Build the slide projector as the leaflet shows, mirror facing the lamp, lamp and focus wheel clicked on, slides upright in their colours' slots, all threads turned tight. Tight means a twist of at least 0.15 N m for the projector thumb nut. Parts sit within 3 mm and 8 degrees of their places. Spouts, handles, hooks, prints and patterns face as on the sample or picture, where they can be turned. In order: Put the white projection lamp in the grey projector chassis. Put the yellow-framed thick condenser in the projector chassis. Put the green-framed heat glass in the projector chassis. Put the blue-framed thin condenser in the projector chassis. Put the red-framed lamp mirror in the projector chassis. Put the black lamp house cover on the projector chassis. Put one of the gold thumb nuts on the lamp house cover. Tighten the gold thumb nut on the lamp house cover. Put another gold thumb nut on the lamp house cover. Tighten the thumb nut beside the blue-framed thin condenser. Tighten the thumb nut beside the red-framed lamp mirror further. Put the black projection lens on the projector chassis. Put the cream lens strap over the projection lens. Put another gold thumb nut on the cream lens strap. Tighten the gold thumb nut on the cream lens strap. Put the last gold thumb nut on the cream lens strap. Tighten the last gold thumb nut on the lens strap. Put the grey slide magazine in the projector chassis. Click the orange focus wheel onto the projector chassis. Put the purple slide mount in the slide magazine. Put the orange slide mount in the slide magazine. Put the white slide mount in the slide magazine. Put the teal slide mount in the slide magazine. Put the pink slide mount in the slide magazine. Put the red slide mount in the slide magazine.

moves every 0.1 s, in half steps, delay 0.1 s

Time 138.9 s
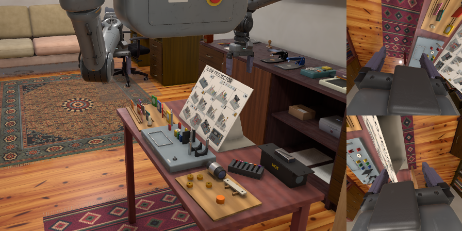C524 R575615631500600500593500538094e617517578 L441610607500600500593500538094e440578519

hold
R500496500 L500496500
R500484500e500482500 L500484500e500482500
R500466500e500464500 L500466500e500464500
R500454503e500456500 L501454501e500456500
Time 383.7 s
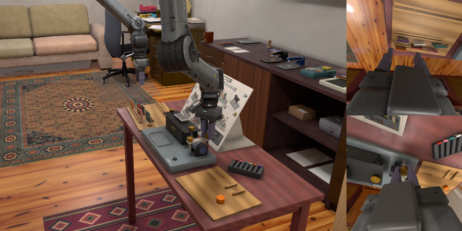C524 R535660561501600500563500422021e498562492 L458645690500600500528500404059e401526694

R500500500500602500500
R500500500502604501500
R500500500502604501500
R500500500500602500500
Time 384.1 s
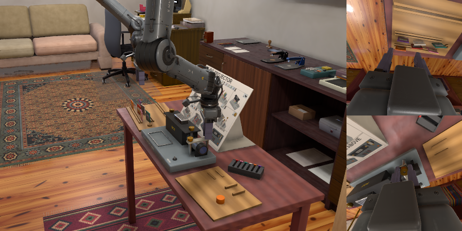C524 R535660561500600500489500401021e483563500 L459645690500600500528500404059e401526694

R500500500501604498500
R500500500501606498500
R500500500500604500500
R500500500500590500500
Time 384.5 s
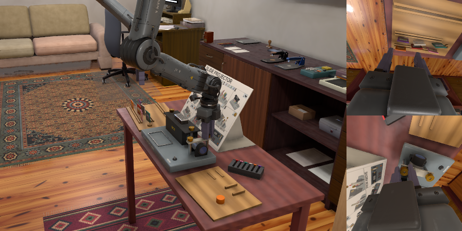C524 R535660561500600500422500437022e473563510 L459645690500600500528500404059e401526694

R500500500501570498500e477496536
R500500500501540498500
R500500500500516500500
hold
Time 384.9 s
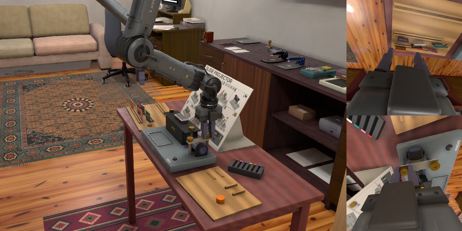C524 R535660561501600500406501465021e469563515 L459645690500600500528500404059e401526694

hold
R500500500500514500500
R500500500500526500500
R499500502500532500500
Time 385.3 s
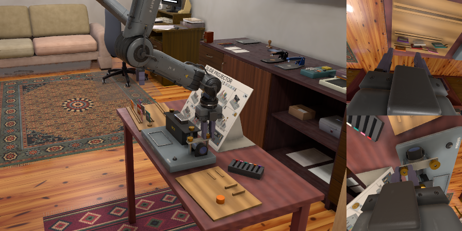C524 R535660561501600500404500471022e469563516 L459645690500600500528500404059e401526694

R499500502500530500500
R500500500500520500500
hold
hold
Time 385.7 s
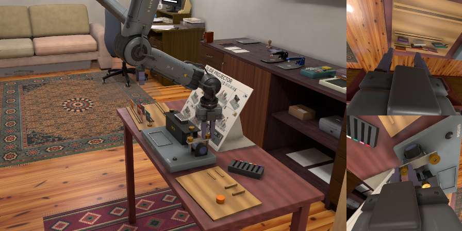C524 R535660561500600500401500488022e467562520 L459645690500600500528500404059e401526694

R500500500500502500510
R500500500500502500507
hold
hold
hold
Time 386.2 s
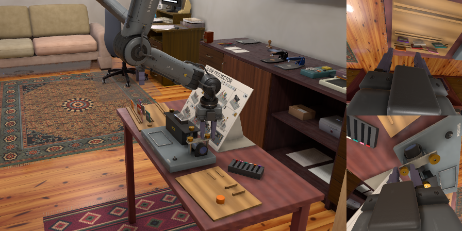C524 R535660561500600500401500489029e467562520 L459645690500600500528500404059e401526694

hold
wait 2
R500478500500498500540
R501456498500496500540
R508438492500488500540
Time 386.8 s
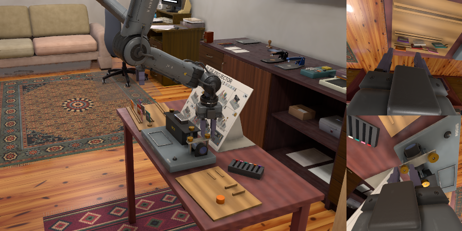C524 R535657561500600500401500488029e467562519 L459645690500600500528500404059e401526694

R518430488500476500540
R534448475500470500530
R551476465500466500500
R557506461500464500500
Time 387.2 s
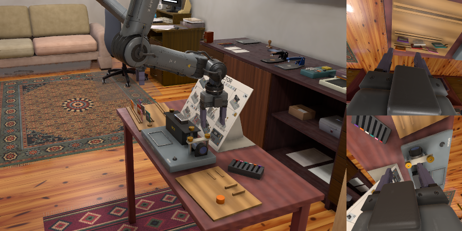C524 R542645556501600500406501466069e468562512 L459645690500600500528500404059e401526694

R559528462500464500500
R555542460500464500500
R555544462500464500500e544514509
R549546464500466500500
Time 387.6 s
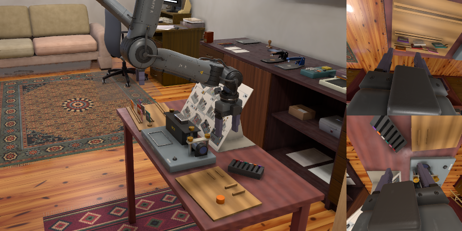C524 R553652548501600500417501445070e473564516 L459645690500600500528500404059e401526694

R546544467500468500500
R539540475500470500500
R533536477500474500500
R528534479500478500500
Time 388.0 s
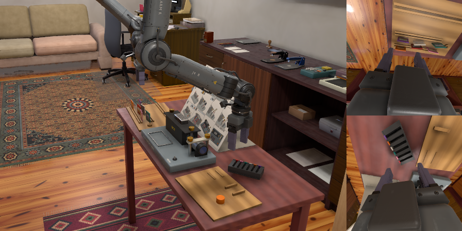C524 R562661542500600500432500426070e484566516 L459645690500600500528500404059e401526694

R527532481500480500500
R527532483500480500500
R524534484501480498500
R516532487501482498500
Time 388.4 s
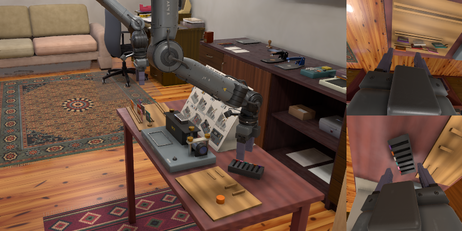C524 R569670537500600500447500415070e495567514 L459645690500600500528500404059e401526694

R509528493500486500500
R505516498500492500500
hold
R498500499
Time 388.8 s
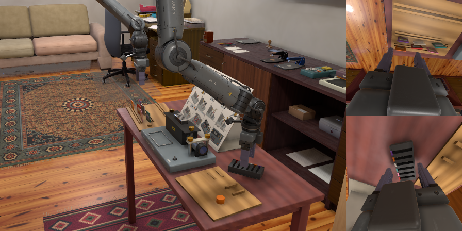C524 R570673536501600500453501412070e499567514 L459645690500600500528500404059e401526694

hold
R500502500
R498518499
R496536498
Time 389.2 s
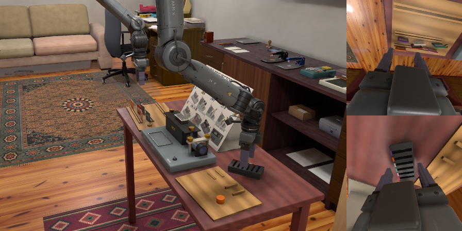C524 R570675536500600500453501412070e500567514 L459645690500600500528500404059e401526694

R498540499
R500534500
R500520500498500499500
hold
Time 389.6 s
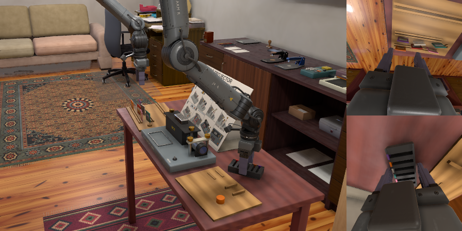C524 R570682536500600500453500412070e505567516 L459645690500600500528500404059e401526694

hold
R501498498500500500494
hold
R500500500
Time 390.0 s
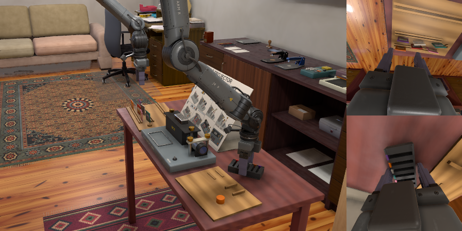C524 R570682536501600500453500412070e505567516 L459645690500600500528500404059e401526694

hold
hold
R502500501500500500494
hold
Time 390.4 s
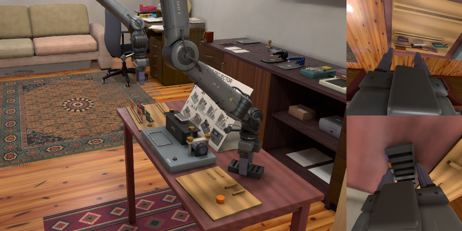C524 R570682536501600500453500412059e505567516 L459645690500600500528500404059e401526694

R500500500500500500494
hold
hold
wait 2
R499480502500498500500
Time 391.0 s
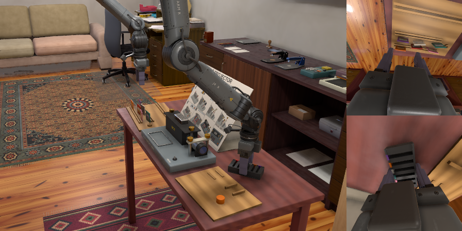C524 R570682536501600500453500412059e505567516 L459645690500600500528500404059e401526694

R497456503500492500500
R490442502499482502500
R487438505499472502500
R481438509500466500500e462496467
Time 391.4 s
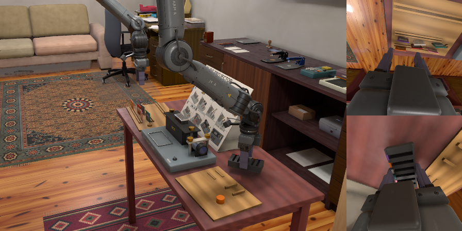C524 R569674536500600499459500409059e499567513 L458645690500600500528500404059e401526694

R473440513500464500500e462494467
R465442516500464500500e461492473
R459446522502464501500
R453452526502464501500
